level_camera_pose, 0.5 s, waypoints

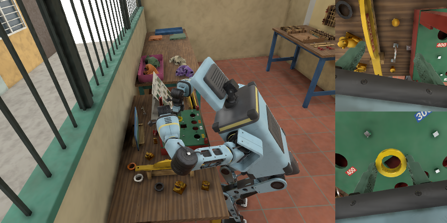R 5 915 1189, -1 100 -1, 40 1 92, 56. L -70 837 878, 0 100 0, 26 0 97, 95. Base. Camera 1065, -5 58 81, 100 8 0
R501729547499600499540501592056 L482709469500600500526500597095 B500500500

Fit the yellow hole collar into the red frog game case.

R526730520500600500564500577047 L454709455500600500478500597071
